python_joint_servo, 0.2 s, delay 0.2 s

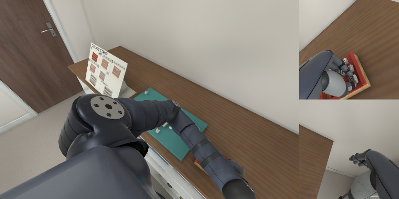R joints 114 52 -75 114 84 -97 61, 486 -199 471, 0 0 -100, 100 0 0, 96, tips 15 -12 123, 21 106 124, 4 106 125, -13 107 122, -28 104 102. L joints 52 15 -91 112 14 -106 105, 422 1 54, 3 1 -100, -96 -28 -4, 2, tips 16 -34 124, 16 -58 125, 7 -45 63, -10 -43 56, -22 -42 51. Torso joints 821. Base. Head 59 47. Camera 92 68 652, 35 58 -73, 85 -52 0
right.servo_j([1.983, 0.901, -1.308, 1.984, 1.469, -1.701, 1.058])
right.gripper.move(0.096)
right.move_thumb(0.015, -0.012, 0.123)
right.move_index(0.021, 0.106, 0.124)
right.move_middle(0.004, 0.106, 0.125)
right.move_ring(-0.013, 0.107, 0.122)
right.move_little(-0.028, 0.104, 0.102)
left.servo_j([0.908, 0.270, -1.591, 1.946, 0.250, -1.848, 1.840])
left.gripper.move(0.002)
left.move_thumb(0.016, -0.034, 0.124)
left.move_index(0.016, -0.058, 0.125)
left.move_middle(0.007, -0.045, 0.063)
left.move_ring(-0.010, -0.043, 0.056)
left.move_little(-0.022, -0.042, 0.051)
torso.move(0.821)
base.move(0.000, 0.000, 0.000)
head.move(1.025, 0.823)

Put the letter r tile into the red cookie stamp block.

left.servo_j([0.902, 0.271, -1.595, 1.937, 0.243, -1.838, 1.842])
left.gripper.move(0.000)
left.move_thumb(0.017, -0.046, 0.120)
left.move_index(0.017, -0.048, 0.122)
left.move_ring(-0.011, -0.044, 0.056)
left.move_little(-0.021, -0.042, 0.051)
head.move(1.024, 0.823)
